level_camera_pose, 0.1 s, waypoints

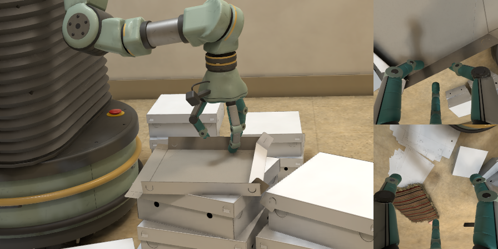R -465 252 885, 0 100 0, 99 0 -17, 142, tips 0 -82 147, 71 41 147, -71 41 147. L 50 411 1082, 1 100 4, -98 0 20, 56, tips 0 36 146, 31 -17 146, -31 -18 147. Camera 710, -2 33 94, 100 7 0
R384563471500600500599500483142t500500500i500500500m500500500 L513603520501600504402500520056t500500500i500500500m500500500

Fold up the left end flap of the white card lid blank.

L511603520497599511401496510056i500499502
